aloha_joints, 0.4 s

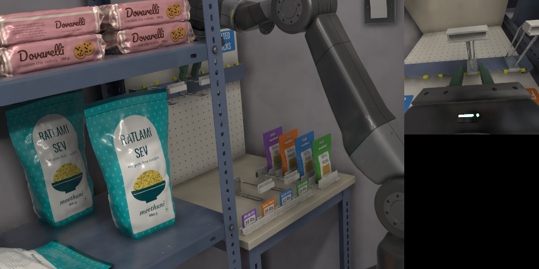R joints -18 40 37 1 77 -3, 745 158 345, 42 15 -90, -35 94 0, 36. Torso joints 332. Base. Camera -539 658 547, 89 -36 -27, -40 -91 -10
[-0.314, 0.693, 0.649, 0.016, 1.339, -0.045, 0.33, 0.332, 0.000, 0.000, 0.000]

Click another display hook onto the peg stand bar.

[-0.299, 0.482, 0.889, 0.023, 1.304, -0.061, 0.33, 0.332, 0.000, 0.000, 0.000]
